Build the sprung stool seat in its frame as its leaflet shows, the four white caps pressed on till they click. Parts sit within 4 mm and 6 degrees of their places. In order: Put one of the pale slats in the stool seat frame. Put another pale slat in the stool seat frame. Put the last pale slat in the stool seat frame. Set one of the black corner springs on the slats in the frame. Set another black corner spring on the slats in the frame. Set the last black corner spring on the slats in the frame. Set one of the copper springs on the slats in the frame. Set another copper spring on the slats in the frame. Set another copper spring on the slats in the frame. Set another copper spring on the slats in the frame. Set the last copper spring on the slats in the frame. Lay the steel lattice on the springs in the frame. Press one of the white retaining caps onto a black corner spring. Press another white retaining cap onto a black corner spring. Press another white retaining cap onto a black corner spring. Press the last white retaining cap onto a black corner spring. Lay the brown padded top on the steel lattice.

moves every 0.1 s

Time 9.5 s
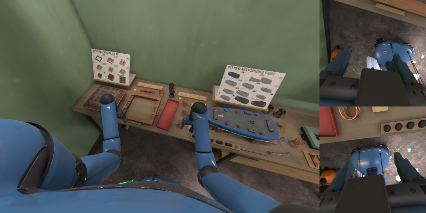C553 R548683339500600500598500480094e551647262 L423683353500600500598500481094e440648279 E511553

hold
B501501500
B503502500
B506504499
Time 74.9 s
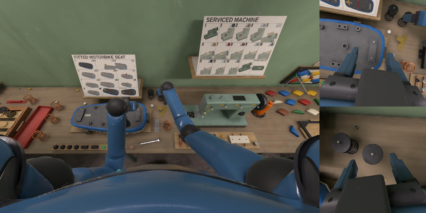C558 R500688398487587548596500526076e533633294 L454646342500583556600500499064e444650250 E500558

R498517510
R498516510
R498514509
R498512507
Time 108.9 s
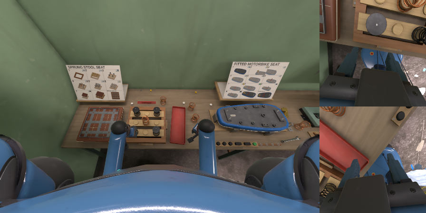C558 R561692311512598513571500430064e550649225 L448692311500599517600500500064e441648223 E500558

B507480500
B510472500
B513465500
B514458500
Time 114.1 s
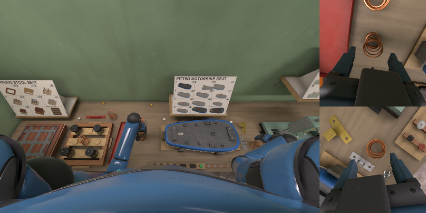C558 R676707304523594524570501429076e588641258 L460708321501600500600499500076e442651243 E500558

R512512502
hold
hold
hold
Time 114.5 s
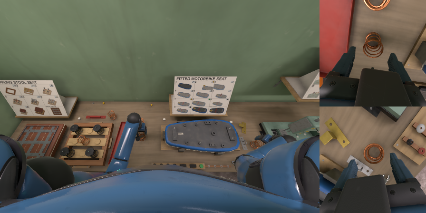C558 R678708304524594524570500429076e591639259 L460708321501600500600499500076e443651243 E500558

R502508502 L500508499
R506517503 L501517498
R506519504 L501520497
R506517505 L501519499500500501500
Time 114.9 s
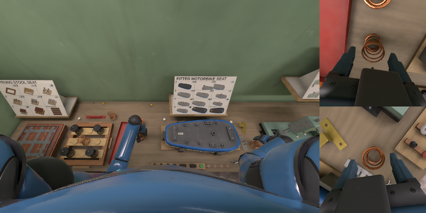C558 R680715305524594524570500429076e595637261 L460715320500600500600500500076e442651242 E500558

R504516505 L500517500
R503514504 L500514500
R502507502 L499509499
R501501500
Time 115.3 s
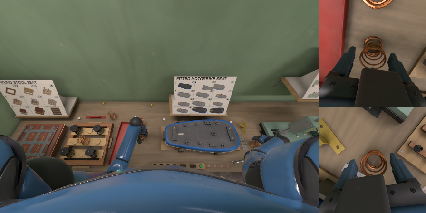C558 R681720307524594524570500429076e600633264 L460721320500600500600500500076e443651243 E500558

hold
R499500499500500500460 L500499500500500500460
R499500500500500500460 L500499500500500500460
R500500500500500500460 L500500500500500500460
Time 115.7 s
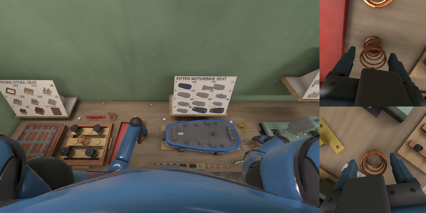C558 R681720307524594524570500429071e600633264 L460720320500600500600500500076e443651243 E500558

L500500500
R500499500500500500460
R499500500500500500490 L500499500500500500460
R500500500500500500490 L500500500500500500490
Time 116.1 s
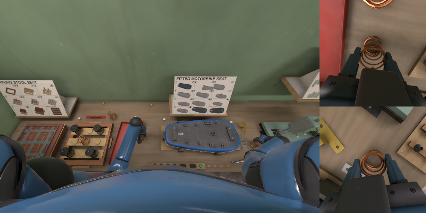C558 R681720307524594524570500429055e599633264 L460720320500600500600500500054e443651243 E500558

R500500500500500500490 L500500500500500500490
L500500500500500500490
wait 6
R501500500
hold
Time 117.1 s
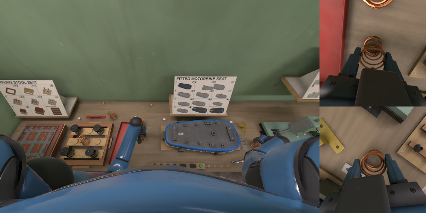C558 R681720307524594524570500429055e600633264 L460720320500600500600500500054e443651243 E500558

hold
hold
R496486497500498500500 L498486500
R490472494500496500500 L493474499
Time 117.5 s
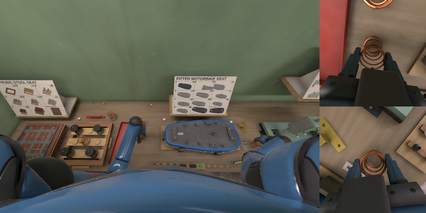C558 R680716306524594525572500431055e597634262 L459716320500600500600500500054e442651242 E500558

R481462494500494500500 L478472497
R473457496500493500500 L463475495
R466459500500492500500 L454480493
R461464505500491500500 L451486493
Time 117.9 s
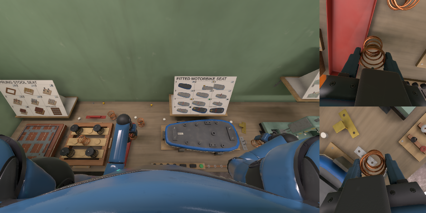C558 R668699305521594527579500439055e584643257 L443706318500600500600500500054e442650239 E500558

R458468509500491500500 L451490494
R457472511500491501500 L451492494
R455476512500491501500 L451492493
R454478512500491500500 L450493493
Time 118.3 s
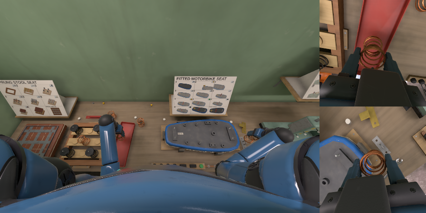C558 R648687309517594529587500450055e571647254 L421702315500600500600500500054e443650238 E500558

R452479512500491500500 L450494494
R451480513500491501500 L449495494
R451483513500491501500 L449496493
R451485512500492500500 L450496494
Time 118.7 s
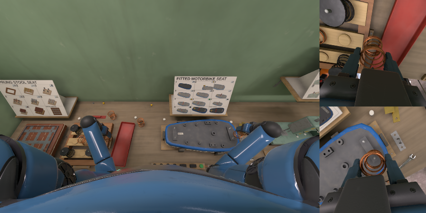C558 R626679315514594531592499462055e561650250 L399700312500600500600500500054e442651243 E500558

R450486512500492500500 L450498494
R449487512500491501500 L452501494
R449488511500491501500 L462506495
R448489510501491501500 L474510497
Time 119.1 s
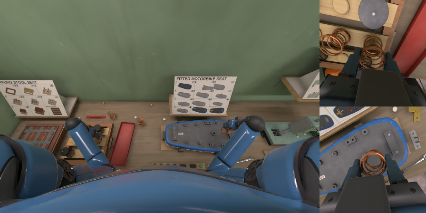C558 R604673320510594533596499474055e553650245 L381702309500600500600500500054e435650250 E500558

R448491509501491501500 L487507499
R448493509500491500500
R448495508500491500500
R448497507500491501500
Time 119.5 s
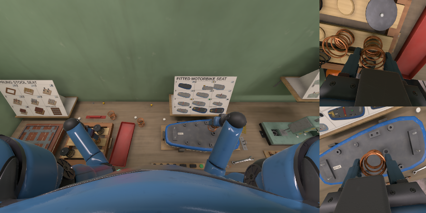C558 R581670323506594534599499487055e549650239 L379703309500600500600500500054e434650251 E500558

R447501506500491501500
R449506506500491501500
R462514506501493501500
R477518505501495501500
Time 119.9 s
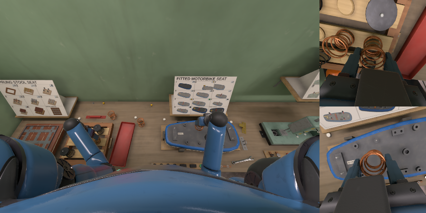C558 R562675326501594534600499498055e549650233 L379703309500600500600500500054e434650251 E500558

R489512503500497501500
R497504501
hold
hold
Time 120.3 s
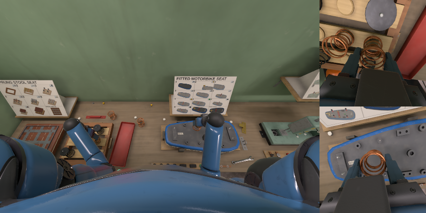C558 R560677326500594534600500500055e549650233 L379703309500600500600500500054e434650251 E500558

L499505498
L498511497
L499511498
L500508499
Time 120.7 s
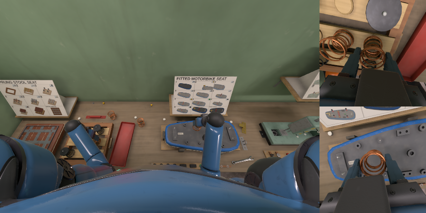C558 R560677326500594534600500500055e549650233 L378707308500600500600500500054e434650251 E500558

L500507500
L500507500500500500510
hold
hold
